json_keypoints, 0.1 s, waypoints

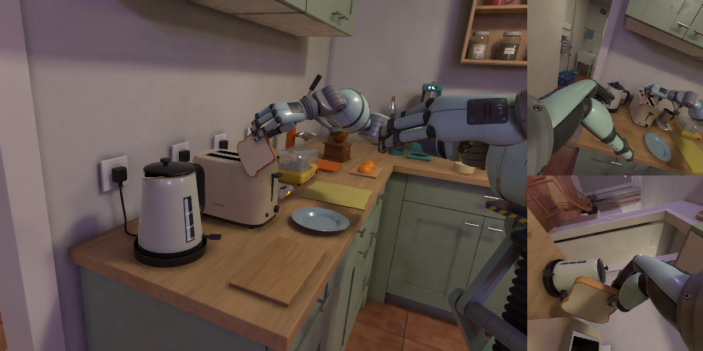R 593 -429 285, 61 -45 -65, 76 56 32, 5, tips 16 34 124, 21 53 125, 4 56 125, -13 49 121. L 478 19 364, -24 -79 -56, -92 38 -13, 96, tips 15 12 123, 21 -106 124, 4 -106 125, -13 -107 122. Camera 870 424 446, -31 -91 -29, -95 31 6
{"right": {"points": [519.3, -375.1, 362.5, 583.1, -436.5, 280.5, 602.4, -422.2, 288.7], "thumb": [15.5, 34.3, 124.3], "index": [21.0, 53.2, 125.4], "middle": [4.2, 56.3, 125.1], "ring": [-12.6, 49.3, 121.4]}, "left": {"points": [507.2, 113.3, 431.8, 424.7, 40.4, 356.8, 531.0, -3.4, 372.0], "thumb": [15.0, 12.0, 123.1], "index": [21.1, -105.6, 124.2], "middle": [4.0, -106.2, 125.3], "ring": [-12.6, -106.9, 121.5]}}

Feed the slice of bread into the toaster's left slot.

{"right": {"points": [530.5, -416.3, 389.2, 587.6, -481.5, 305.3, 606.4, -465.9, 309.6], "thumb": [15.3, 35.9, 124.6], "index": [20.9, 53.1, 125.1], "middle": [4.2, 56.8, 125.4], "ring": [-12.5, 49.3, 121.2]}, "left": {"points": [507.4, 113.2, 431.8, 424.9, 40.4, 356.7, 531.2, -3.5, 372.0]}}
